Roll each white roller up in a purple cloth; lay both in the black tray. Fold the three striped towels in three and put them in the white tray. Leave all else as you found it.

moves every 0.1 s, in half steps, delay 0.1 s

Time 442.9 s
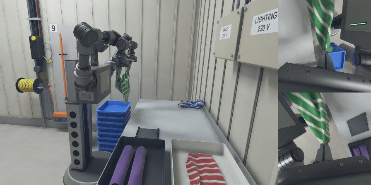C515 R464552548483598502590517461003e428485500 L476552648483599503410483540003e467484711

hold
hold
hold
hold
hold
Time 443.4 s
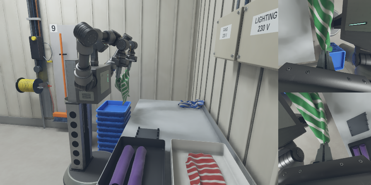C515 R464552548483598502590517461003e428485500 L476552648483599503410483540003e467484711

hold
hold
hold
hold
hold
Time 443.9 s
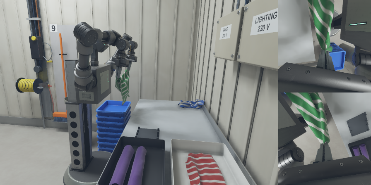C515 R464552548483598502590517461003e428485500 L476552648483599503410483540003e467484711

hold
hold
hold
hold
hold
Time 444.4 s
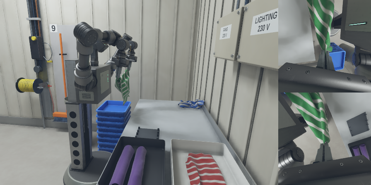C515 R464552548483598502590517461003e428485500 L476552648483599503410483540003e467484711

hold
R500506500 L500506500
R500516500 L500516500
R500530500500500502500 L500530500500500502500
R500542500502500504500 L500540500500500504500
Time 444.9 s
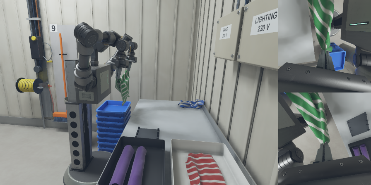C515 R464555548482598502590517461003e430487499 L476555648483598503410483540003e470485711

R500554500502500504500 L502552502500500506500
R502562498502500504500 L502562502
R500570500500500504500e535530481 L500572502502500506500
R500578500502500506500e539532483 L500578500502500506500
R500582500502500506500 L500580500500500506500
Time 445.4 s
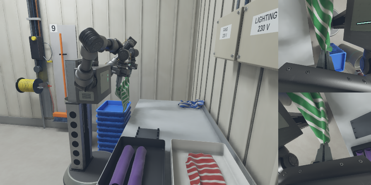C515 R464572548478598503589521461003e439494494 L476571649478597504411478540003e481494711

R500582498 L502582502500500504500e544538492
R500582500502500504500 L502582502500500504500e544538488
R500580500502500504500 L500580502500498504500e545540484
R500576500502500504500 L500576500500498504500
R500570498 L502572502500500504500
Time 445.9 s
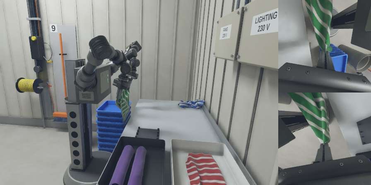C515 R464593548474596504588526461003e452505491 L477592649474597504411475539003e493504708

R500560500500502502500 L502562502
R500550500 L502552500
R506544500500500500500 L508544500
R514538496 L516540499
R528534495500500496500 L530538497500500498500
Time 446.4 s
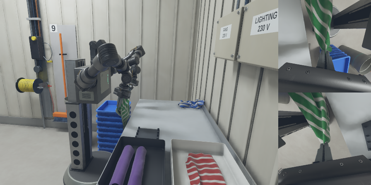C515 R465606547473596504588527461003e461513491 L479606649473596504412474540003e501514705

R540532493498500494500 L542536495500500496500
R548530492498500494500e522514513 L550532494500500494500e512516486
R552526492498500494500 L554530492498500492500e511514484
R554520492500500492500 L556524490498500492500
R552514492500500492500 L554518492498500492500
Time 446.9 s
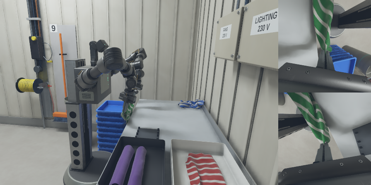C515 R477613546478597504589522461003e466517493 L491614647477597503411478540003e505519702

R550510492498500494500 L552512492500500492500
R550506492498500494500 L552508492500500492500
R550506494498500492500 L552508492498500492500
R552506492498500490500 L552508492498500492500
R554504492498500490500 L554506492498500492500
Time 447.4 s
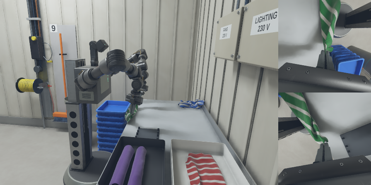C515 R491615544484599503590516460003e470519496 L505617645484599502410484540003e507521699

R556502492498500492500e510498514 L556504492498500492500e502498486
R554502492498500492500e511498516 L556504492498500490500
R556502492498500490500e512500514 L558504490498500490500
R556502492498500490500 L556504490498500490500
R556502492498500490500 L556504490498500490500
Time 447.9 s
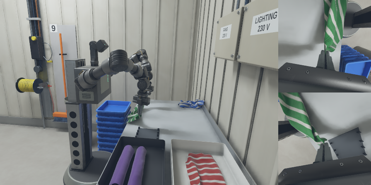C515 R505616542491600502591509460003e473520499 L519618643491600501409491540003e508522695

R554502492498500490500 L556504490498500490500
R552502494498500490500 L556504492498500490500
R552502494498500490500 L554502492498500490500
R550502494498500490500 L552502492498498490500
R550504494498500490500 L552504492498498490500
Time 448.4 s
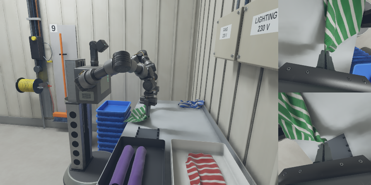C515 R519616540499600500592501460003e476522503 L534619641499600500408499540003e509524692

R550504494498500490500e514518506 L554504492498500490500
R554504494498500490500e516522507 L556504490498500490500
R556504492498500490500e516516511 L558504490498500488500
R556504492498500488500 L560504490498500488500
R556504494498500488500 L560504490498500488500
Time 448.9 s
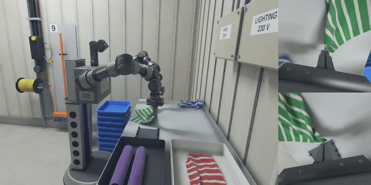C515 R533618538508600499592493460003e480526505 L548620639508600499409507540003e511526687

R554504494498500488500 L560504490498500488500e503508480
R552502494498500488500 L558504490498500488500e503508478
R548502494498500490500 L552504492498500490500
R544502496498500490500 L546502494498500490500
R538504497498500492500 L540502493498500492500e508524494
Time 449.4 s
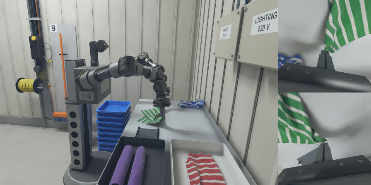C515 R546619537516599498591484461003e484529509 L563621636516599498410516540003e512529681

R532502497498500492500 L534502495498500492500
R522500499 L524502497
R514500498498500496500 L516500497500500496500
hold
hold
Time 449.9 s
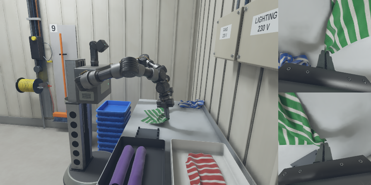C515 R551619536520598497590480461003e485530511 L568622635520598497410520540003e514533680

hold
hold
R500508502
R500518502502500502500
R498526502502500504500
R500526502
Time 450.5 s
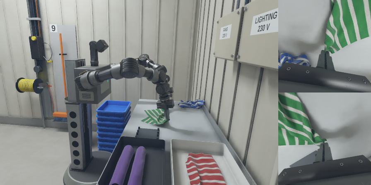C515 R551622536519598498590481461003e486532511 L568622635520598497410520540003e514533680

R500526502500500504500
R500522502e508524500
Re504520496
R498506500
hold
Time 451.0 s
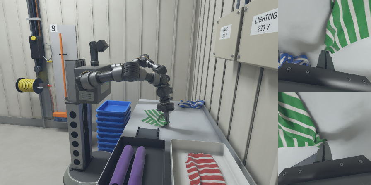C515 R551627537517598498590483461003e488537512 L568622635520598497410520540003e514533680

hold
hold
R500498500
hold
R500498500
R500498500
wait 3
R500498500500500500535
hold
hold
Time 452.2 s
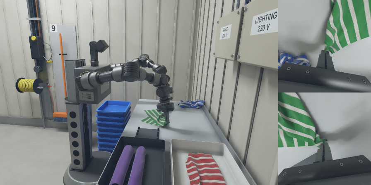C515 R551626537517598498590483461003e488536512 L568622635520598497410520540003e514533680

hold
hold
hold
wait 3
R500498500
R498492502
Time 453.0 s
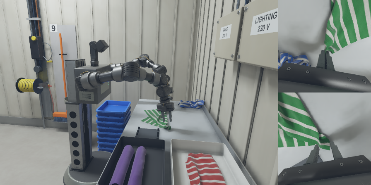C515 R551626537517598498590483461038e488536512 L568622635520598497410520540003e514533680

R496482506500502502500
R492472512502504504500
R485460520502504506500
R481454525502506508500
R479452529502506508500
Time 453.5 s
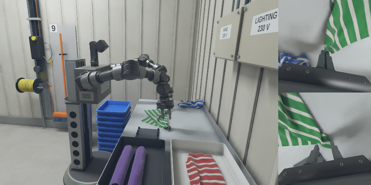C515 R549620540514599498590486458038e487531513 L568622635520598497410520540003e514533680

R479458533502508508500
R479468535502508506500
R477482541502510506500
R474494545502512506500
R474504557502516504500e509496524
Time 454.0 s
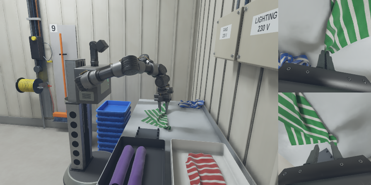C515 R543611549509600499587492451038e487527518 L568622635520598497410520540003e514533680

R470508569502520504500
R467510581502522504500
R465514591504526504500e514496549
R465518597504528504500e516496557
R463516601502530504500e518504561
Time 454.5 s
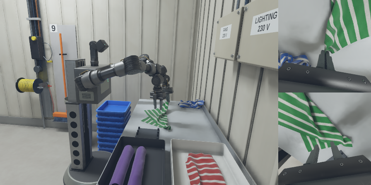C515 R535614568505600499576496435038e490527528 L568622635520598497410520540003e514533680

R460518605502532504500e522518563
R462520607502532504500e520518569
R464518605502532502500e513506579
R465518601502530502500e509504578
R467516595502528502500e508510572
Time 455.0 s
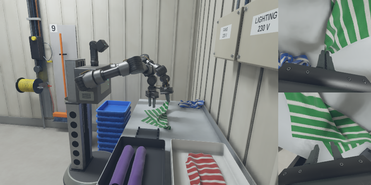C515 R525619595502600499555498416038e494529547 L568622635520598497410520540003e514533680

R469516587502526502500e508520566
R473516575502524502500e504518560
R478514563502520502500e502518552 L500500500
R482510549500516502500
R489506534500510500500
